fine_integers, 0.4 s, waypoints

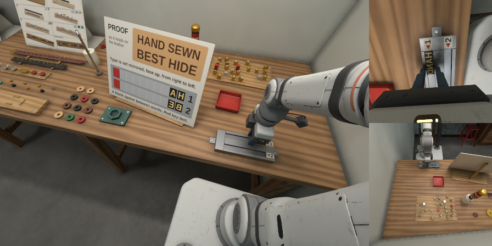R 327 19 35, 0 0 -100, -100 -5 0, 26. Base. Camera -8 170 541, 54 16 -83, 29 -96 0
32723,1920,3495,22802,-21587,34,2620,0,0,0

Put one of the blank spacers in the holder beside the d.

32826,1902,4923,22837,-21534,37,2619,-1,0,0
